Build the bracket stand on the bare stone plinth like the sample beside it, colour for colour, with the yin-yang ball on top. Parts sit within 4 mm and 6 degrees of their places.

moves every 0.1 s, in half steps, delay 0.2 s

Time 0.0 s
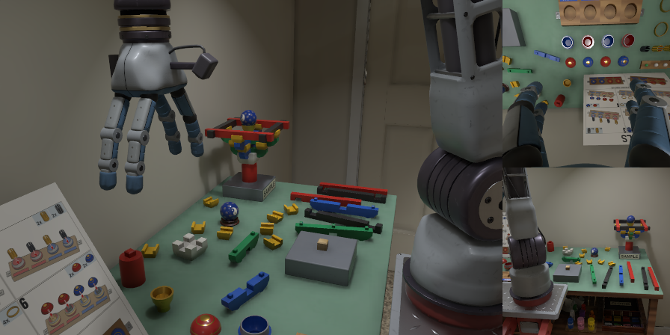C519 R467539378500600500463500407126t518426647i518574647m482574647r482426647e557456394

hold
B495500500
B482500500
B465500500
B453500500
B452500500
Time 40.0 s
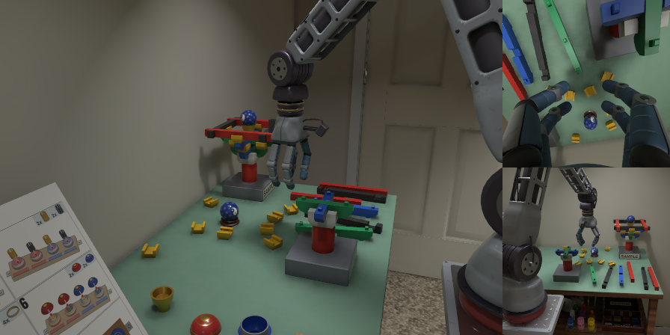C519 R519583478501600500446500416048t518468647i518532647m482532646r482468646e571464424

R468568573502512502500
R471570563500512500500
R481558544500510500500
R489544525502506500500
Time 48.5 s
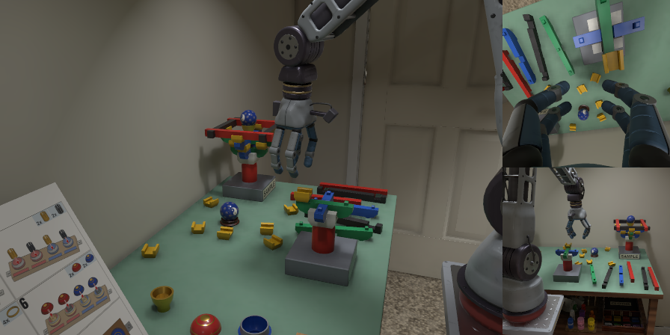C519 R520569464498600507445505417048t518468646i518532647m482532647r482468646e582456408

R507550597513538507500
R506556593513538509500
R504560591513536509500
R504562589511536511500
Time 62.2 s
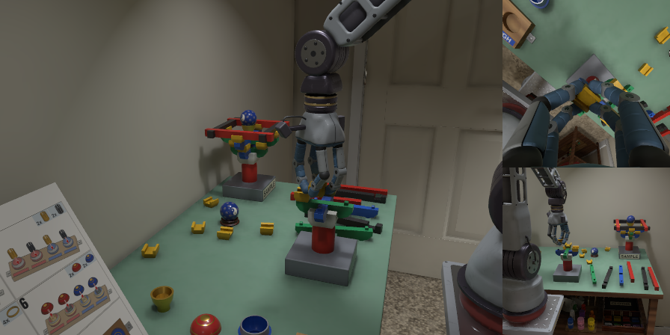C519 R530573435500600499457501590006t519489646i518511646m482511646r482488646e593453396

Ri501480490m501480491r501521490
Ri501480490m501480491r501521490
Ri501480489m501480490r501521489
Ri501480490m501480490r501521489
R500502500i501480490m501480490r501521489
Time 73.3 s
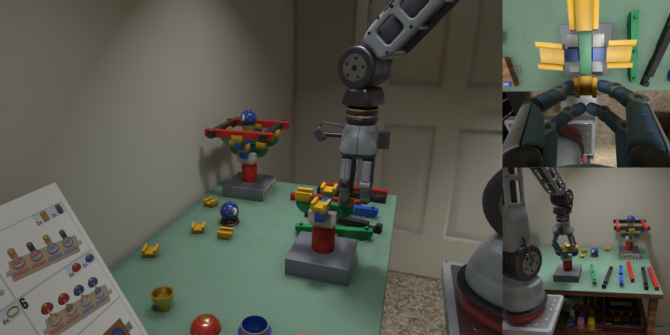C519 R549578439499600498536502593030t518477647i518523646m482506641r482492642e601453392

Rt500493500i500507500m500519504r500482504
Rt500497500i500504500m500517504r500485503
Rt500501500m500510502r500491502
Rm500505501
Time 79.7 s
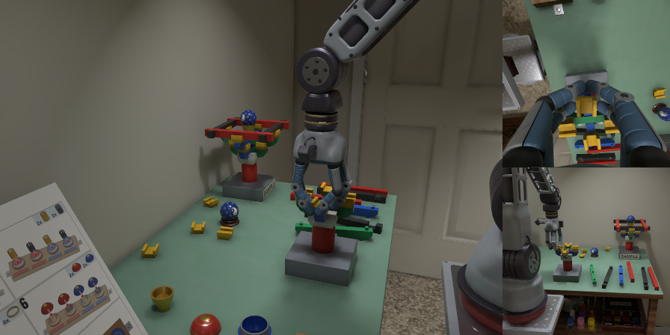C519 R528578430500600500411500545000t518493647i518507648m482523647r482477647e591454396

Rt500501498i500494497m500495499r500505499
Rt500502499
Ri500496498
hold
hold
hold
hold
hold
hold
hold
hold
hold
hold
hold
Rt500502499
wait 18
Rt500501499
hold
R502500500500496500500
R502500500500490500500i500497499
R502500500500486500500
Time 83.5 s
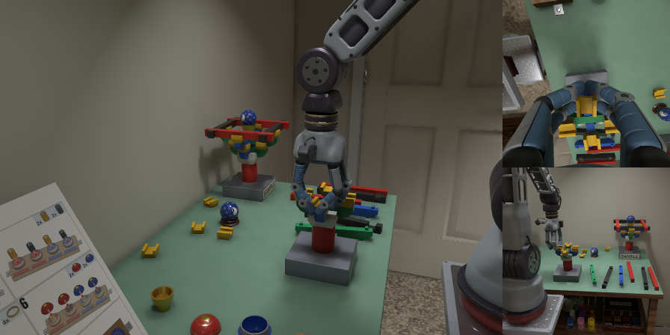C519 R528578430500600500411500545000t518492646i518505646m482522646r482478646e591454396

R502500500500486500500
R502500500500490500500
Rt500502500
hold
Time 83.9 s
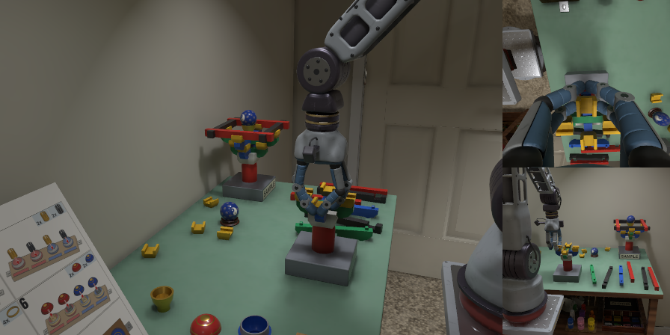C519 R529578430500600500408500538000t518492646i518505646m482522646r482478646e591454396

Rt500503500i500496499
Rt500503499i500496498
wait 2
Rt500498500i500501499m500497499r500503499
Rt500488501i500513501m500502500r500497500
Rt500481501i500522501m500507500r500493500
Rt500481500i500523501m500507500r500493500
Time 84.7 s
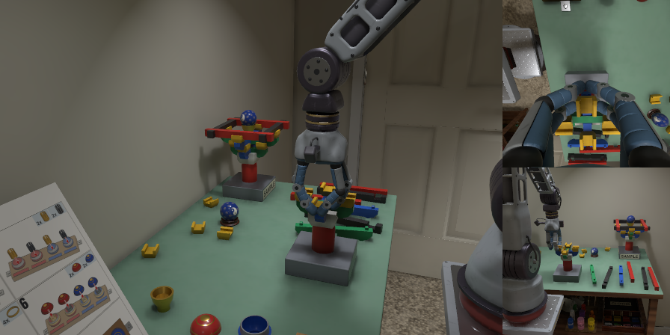C519 R529578430500600500407500536000t518492646i518506646m482522646r482478646e591454396

Rm500506500
hold
Rt500498500m500501500
hold
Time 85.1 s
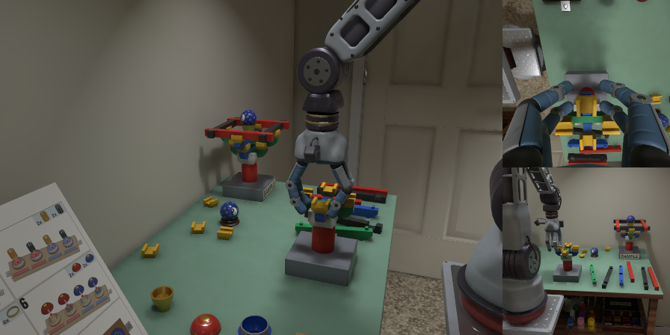C519 R529578430500600500407500536039t518472647i518527647m482529646r482471646e591454396

hold
R500484500
R500464500500498500500t500502500i500498500m500498500r500502500
R503442508500486500500m500499500r500501500
R508434519500472500500t500505499i500492498m500493499r500507499
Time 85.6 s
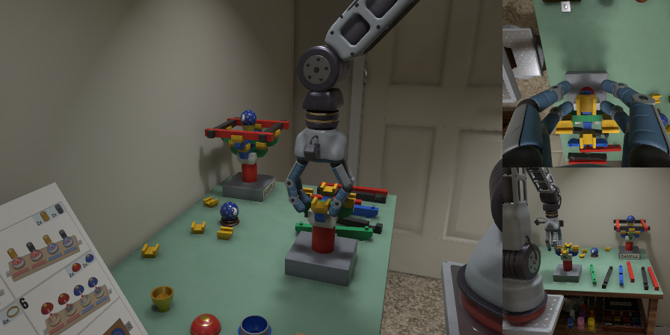C519 R529576430500600500407500536044t518470647i518530647m482530646r482470646e592453396

R518440542500464500500t500501500i500498500m500499500r500501500
R525456563500462500500t500501500i500498500m500499500r500501500
R529480580500462500500t500506499i500492498m500492498r500508498
R531496584500460500500t500501500i500499500m500499500r500501500
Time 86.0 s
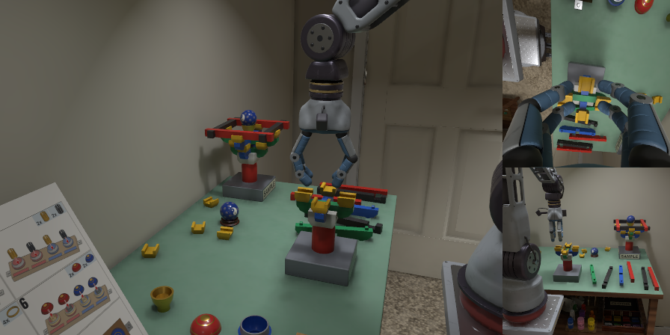C519 R531565435500600500402500518036t518474646i518526646m482526646r482474646e599453392

R533512584500460498500t500503499i500495499m500495499r500505499
R533520584502460498500t500498501i500504501m500503501r500497501
R533528582502460500500i500503501
R531532580502460500500t500498501
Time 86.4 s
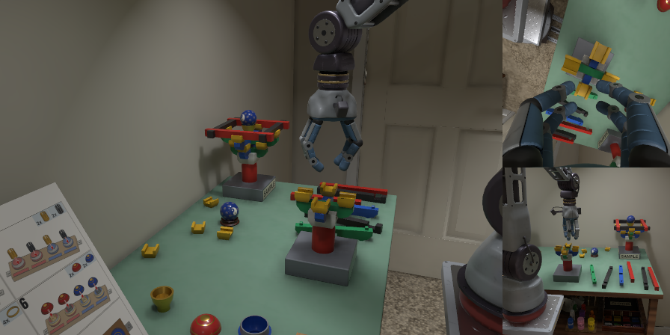C519 R538564452500600499400500491030t518476646i518522646m482523646r482477646e597453395

R531536580502460498500
R530538578502460498500
R530540578500460500500
R530542576500462500500
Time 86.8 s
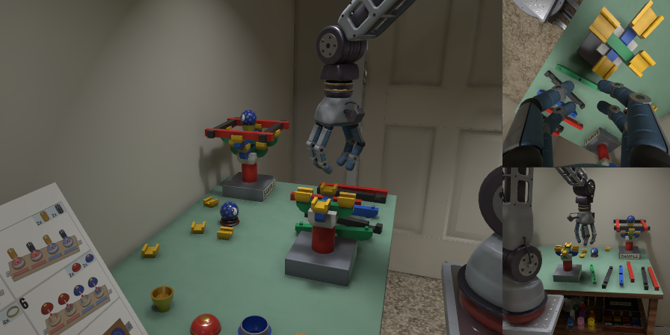C519 R544571468500600500407500464034t518475647i518525647m482525646r482475646e592454404

R530546576502462500500
R528546574502460500500
R528548572502460500500
R528550572502460498500
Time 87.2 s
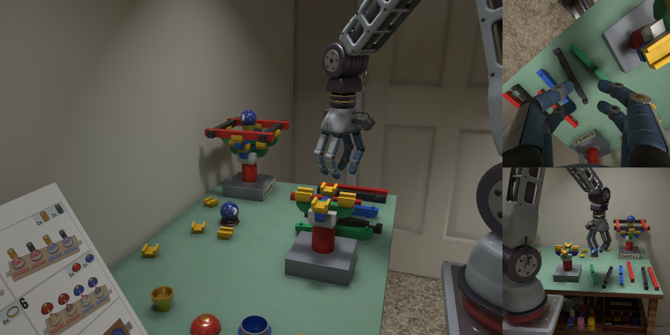C519 R549578482500600500418499443034t518475647i518525647m482525646r482475646e587458417

R529554570502460498500
R527556567500460500500
R523558563500462500500
R522558557502464500500
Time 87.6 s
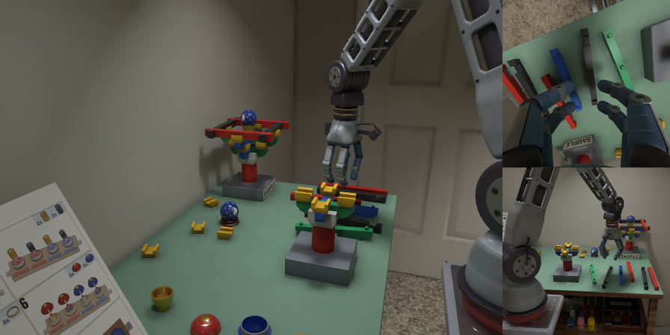C519 R556590498500600500439500420034t518475647i518525647m482525646r482475646e584463432

R516550540502472500500
R510538523502480500500
R503522508
hold
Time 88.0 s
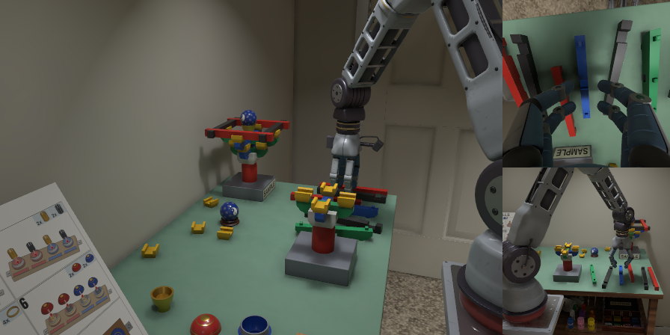C519 R560600508500600500459500409034t518475647i518525647m482525646r482475646e583470445

R500500500500500500500
hold
hold
R500520500t500503500i500497500m500497500r500503500
R500540500t500504499i500494499m500495499r500505499
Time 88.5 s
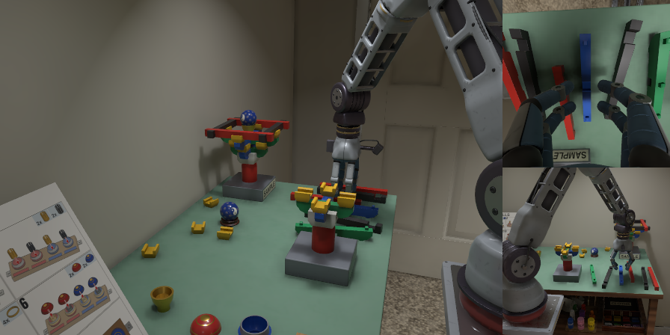C519 R560602508500600500461500408034t518475647i518525647m482525646r482475646e582472447

R500554498t500501500i500499500m500500501r500500501
R500548498t500502500i500498500m500499500r500501500
R500532500t500500501i500501501m500500501
hold
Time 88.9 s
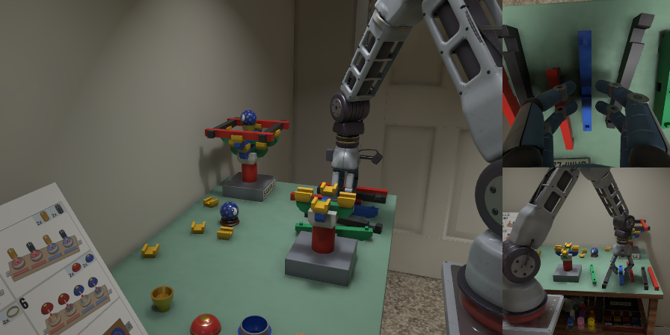C519 R560610508500600500461500408028t518477646i518522646m482523646r482477646e581474450

hold
Rt500503500i500498500m500498500
Rt500506500i500494500m500495500r500504501
Rt500506500m500494500
Rt500506500i500494500m500495500r500504501
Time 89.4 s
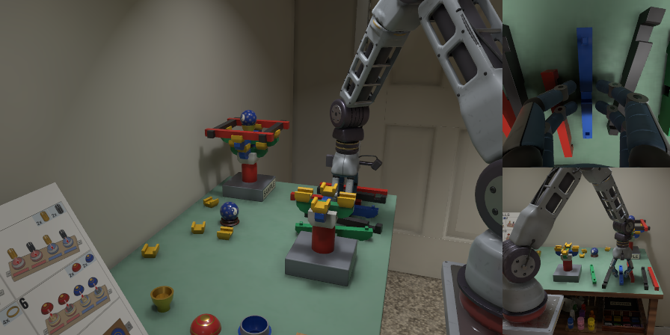C519 R560613508500600500461500408028t518478647i518522647m482522647r482477646e580476453

Rt500506500i500494500m500494500r500506500
Rt500506500i500494500m500494500r500506500
Rt500501499i500499499m500497499r500507499
Rt500504498i500495498m500497499r500503499
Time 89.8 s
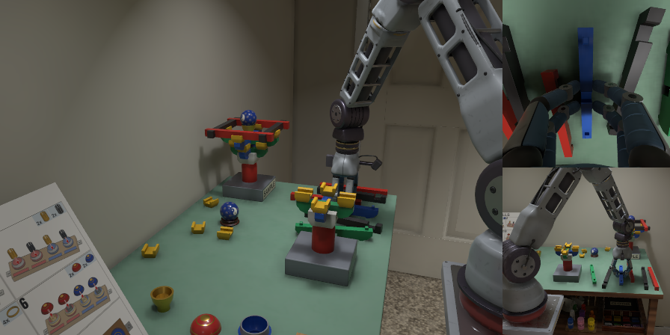C519 R560613508500600500461500408015t518485647i518517647m482517647r482482647e580476453

Rt500510495i500486494m500489495r500511495
Rt500516493i500478490m500480491r500519491
Rt500519492i500473488m500475488r500523489
Rt500518492i500474488
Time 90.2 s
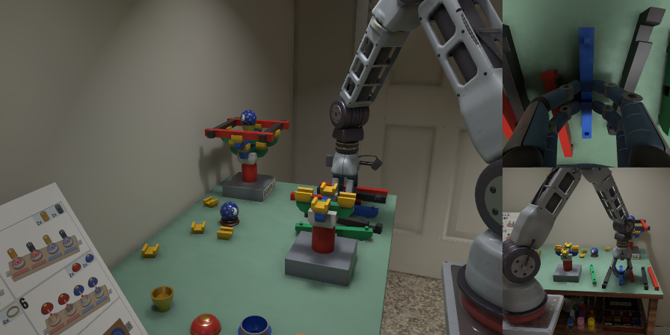C519 R560613508500600500461500408013t518486647i518516647m482515647r482485647e580476453

hold
hold
R500480500
R498460498500502500500
R495438489500514500500
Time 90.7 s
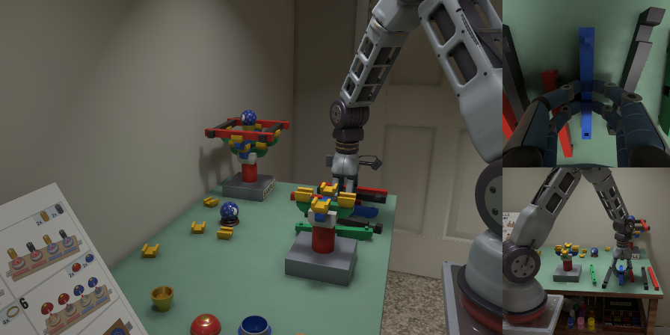C519 R560613508500600500461500408012t519487647i518515647m482514646r482486646e580476453

R492432479500526500500
R488428464500534500500
R483432456500536500500
R479436449498538500500
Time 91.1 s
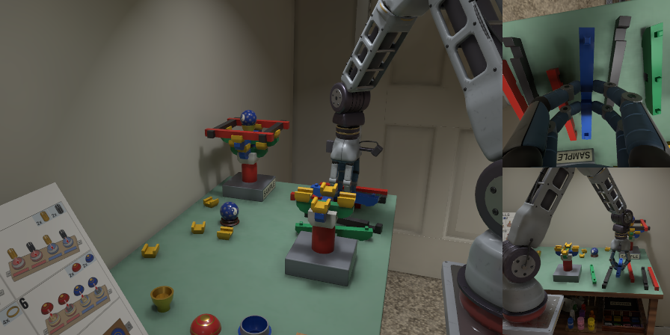C519 R559601505500600501451500413012t519487647i518515647m482514646r482486646e582471446

R480438447498538500500
R478440445500540500500
R478442443500540500500
R476444441500538500500
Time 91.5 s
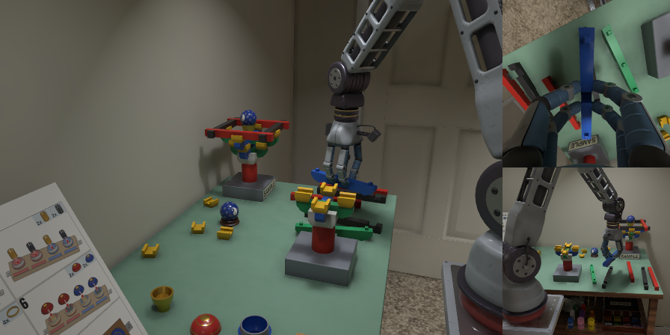C519 R555588495500600500430500429012t519487647i518515647m482514646r482486646e584463432

R476446441498538500500
R477446439498538502500
R477450439498538502500
R475450437500538500500
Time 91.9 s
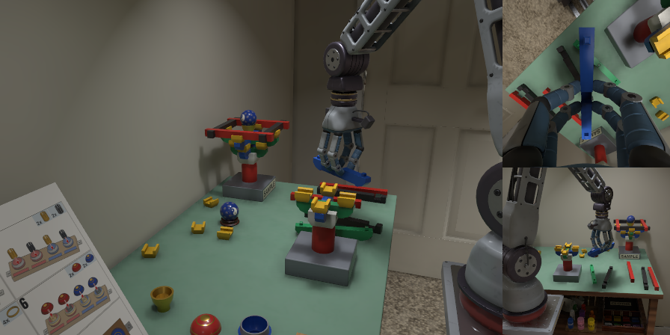C519 R551578485500600501415501447012t519487647i518515647m482514646r482486646e587458419

R473454437500540500500
R475456433498540500500
R475458433498538502500
R471462430498538500500
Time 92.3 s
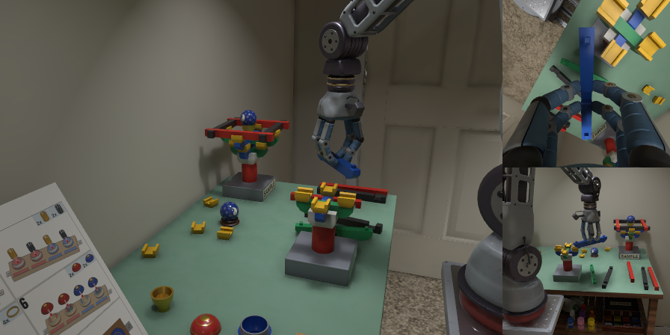C519 R545567471500600501403500476012t519487647i518515647m482514646r482486646e592455406

R472468428500538500500
R470480426498540500500
R472492426498540502500
R475520437498538502500
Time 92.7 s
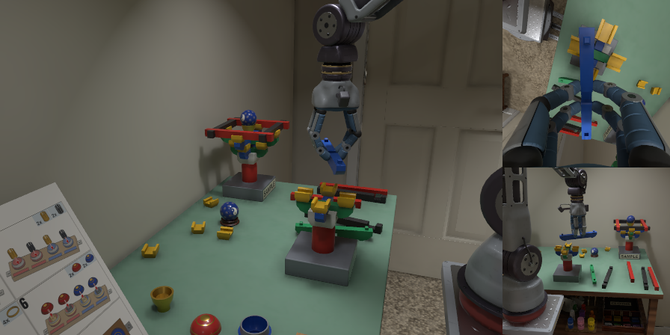C519 R540560457500600501400500502012t519487647i518515647m482514646r482486646e597453397

R481542452500534502500
R489548473500528500500
R495538487500520500500
R500520498
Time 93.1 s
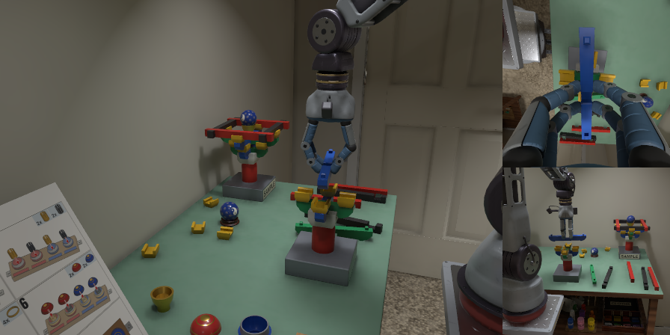C519 R535564445499600500404499527012t519487647i518515647m482514646r482486646e599453394

R500508500
hold
hold
R500508500
R498518500498500500500
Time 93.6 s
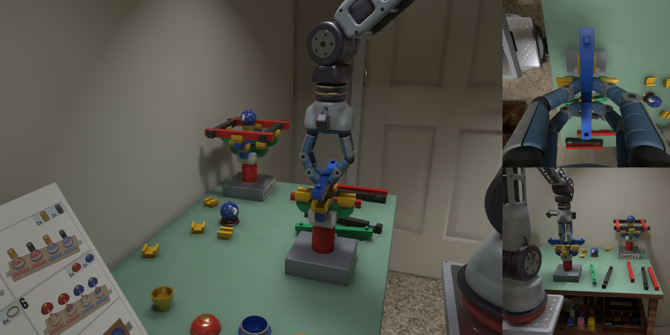C519 R535568444499600500406499533012t519487647i518515647m482514646r482486646e597453395

R498520500
R500516500
R502514500
R500516500
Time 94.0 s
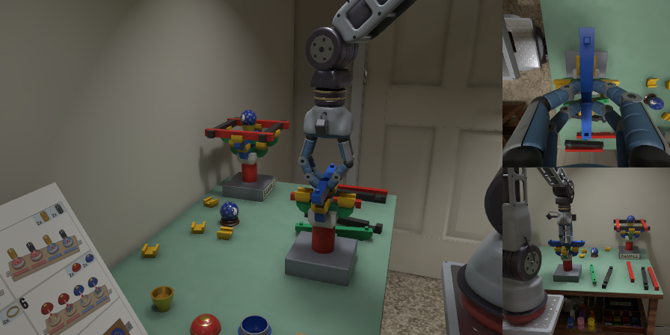C519 R534571444499600500406500533012t519487647i518515647m482514646r482486646e595453397

R500512500
hold
hold
hold
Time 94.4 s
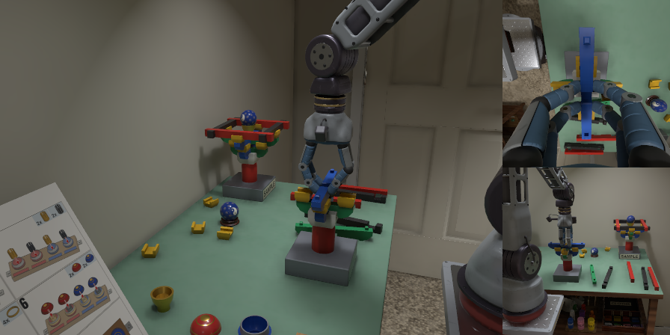C519 R535574444500600499406500533012t519487647i518515647m482514646r482486646e593453398

Rt500509497i500487495m500488495r500512496
Rt500499500i500499500m500499500r500501500
Ri500501500m500501500r500499500
hold
Rt500500499i500501499m500501499r500500499
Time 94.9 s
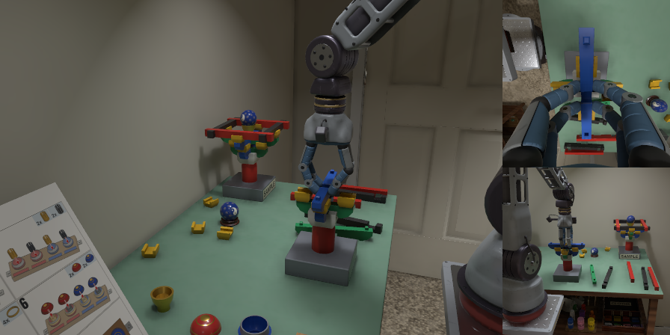C519 R535574444499600500406500533014t519485647i518516647m482515647r482485647e593453398

Rt500499500r500499500
Rt500495500i500504500m500504500r500495500
Rt500491500i500507500m500508500r500492500
Rt500493500i500506500m500506501r500494500
Ri500503500m500504500
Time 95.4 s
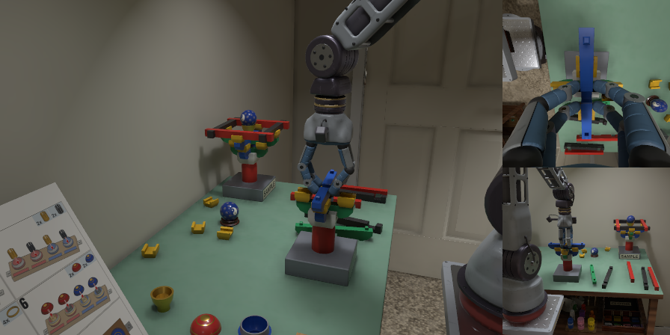C519 R535574444499600500406500533017t519484647i518518647m482517646r482483647e593453398

Rm500501500
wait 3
R500484500500502500500
R500466500500506500500t500499500i500501500m500501500r500499500
R504450504500516500500t500498500i500502500m500502500r500498500
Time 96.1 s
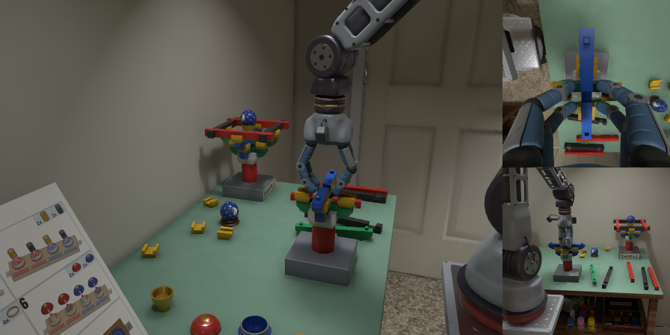C519 R535574444499600500406500533030t519477647i518523647m482523647r482477647e593453398

R509444511500528500500
R518442522500536500500m500502500r500498500
R527450533500540500500
R533468546500540498500
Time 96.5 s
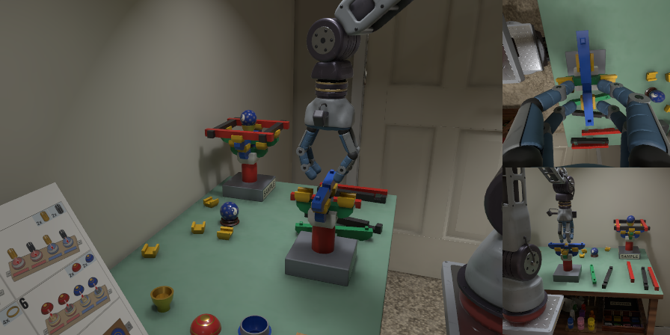C519 R535565445499600500409499542033t519475647i518525647m482524647r482476647e598453394

R540486553500540498500
R540506555500540500500
R541522551500540500500
R537538546500540498500
